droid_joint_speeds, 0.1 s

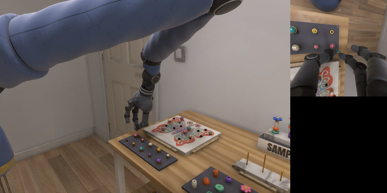R joints -51 119 34 122 -46 15 82, 624 -339 67, 3 35 -94, 44 84 32, 21, tips 0 -15 177, 15 46 178, -15 11 178. Torso joints 630. Camera -161 -796 512, 84 43 -32, 44 -89 -4

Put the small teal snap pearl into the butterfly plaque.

[0.01, -0.34, 0.01, 0.06, 0.17, 0.04, 0.34, 0.88, 0.000, 0.000, 0.000, 0.000, 0.000, 0.000, 0.000, 0.000, 0.000, 0.000]
